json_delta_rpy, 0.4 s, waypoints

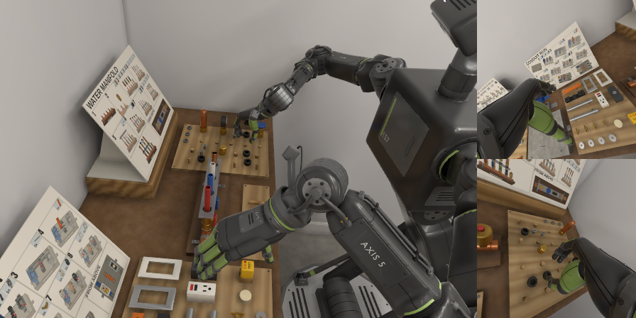R 422 -338 912, 0 0 -100, 70 -72 0, 38, tips 15 20 124, 24 73 125, 6 73 125, -10 40 66, -21 39 60. L 519 298 1113, 0 0 -100, -100 0 0, 96, tips 15 12 123, 21 -106 124, 4 -106 125, -13 -107 122, -28 -104 102. Base. Camera 584 650 1635, -11 -76 -64, -99 8 8

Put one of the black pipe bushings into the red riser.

{"right": {"position": {"x": -14.5, "y": -29.3, "z": -53.1}, "rotation": {"roll": -0.2, "pitch": 0.2, "yaw": -4.4}, "grip": 0.40, "thumb": {"thumb_x": 0.1, "thumb_y": -0.6, "thumb_z": 0.1}, "index": {"index_x": 0.0, "index_y": 0.5, "index_z": 0.1}, "middle": {"middle_x": 0.0, "middle_y": 0.5, "middle_z": 0.1}, "ring": {"ring_x": -0.1, "ring_y": 0.1, "ring_z": -0.8}, "little": {"little_x": 0.2, "little_y": 0.1, "little_z": 0.2}}, "left": {"position": {"x": -0.1, "y": -0.1, "z": -0.1}}}
